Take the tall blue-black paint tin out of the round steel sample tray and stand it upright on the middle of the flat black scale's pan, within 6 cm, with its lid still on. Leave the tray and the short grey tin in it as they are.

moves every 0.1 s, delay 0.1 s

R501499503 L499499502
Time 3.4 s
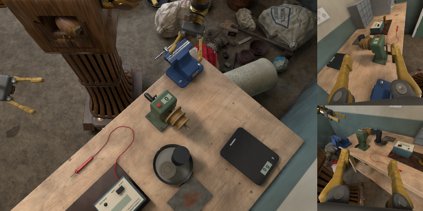C570 R392694329594530485476528407100e296627379 L524697369471533410405502532100e520610400

L500499496e492499486
L500499486e487500475
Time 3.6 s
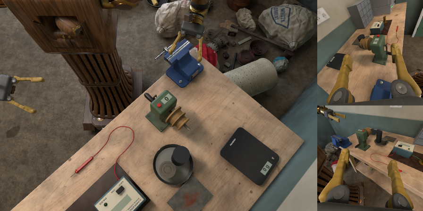C570 R392694329594530485476528407100e297627379 L523697369471533410405502531100e520610400

L499499469e481499468
R499500501 L497499453e476497468
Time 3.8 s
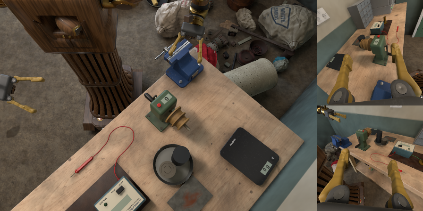C570 R392694329594530485476528407100e297627379 L523696366471533410405502531100e519610398

L496498444501497500500e470493470
L497498441503491501500e465490472
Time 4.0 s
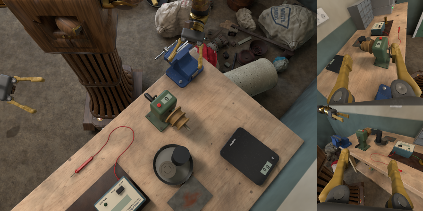C570 R392694329594530485476528407100e296627379 L523697358471533410405502532100e517610394

L498498443505485502500e460488474
L499499447507480503500e456487474
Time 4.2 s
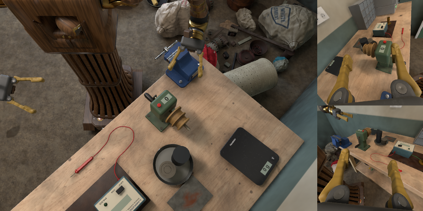C570 R392694329594530485476528407100e296627379 L523696349474534410404501528100e513609391

L499501451509477504500e453488474
L499502454509475504500e450490473
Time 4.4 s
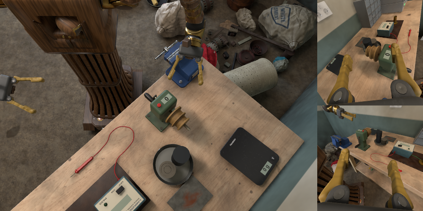C570 R392694329594530485476528407100e296627379 L522696340483537409402499518100e507606388

L499503456509475504500e447493472
L500505456509474504500e445498470
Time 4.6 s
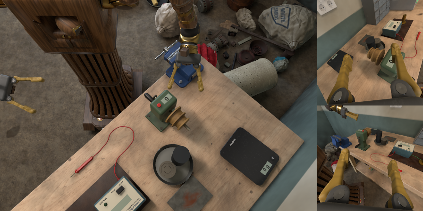C570 R392694329594530485476528407100e296627379 L522697333494542409400496505100e500604385

L500506456510474504500e443502469
L499508456510474504500e442507468
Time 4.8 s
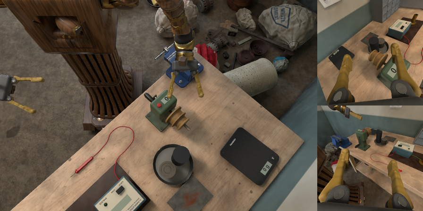C570 R392694329594530485476528407100e296627379 L522698325505546411401494491100e493603382

L499509457509474505500e442512467
L498511458509475505500e441519466
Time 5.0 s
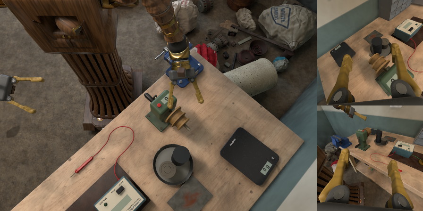C570 R392694329594530485476528407100e296627379 L522699318516551415403493478100e485602379

L498513458509475505500e437527462
L497515458509475504500e436535461
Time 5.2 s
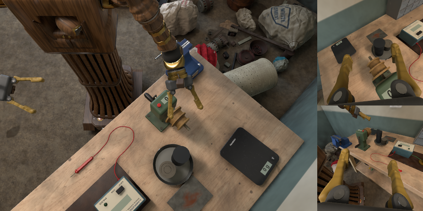C570 R392694329594530485476528407100e296627379 L522701312525555421407492465100e477603375

L497517458509475504500e440541461
L496519459509475504500e450545464
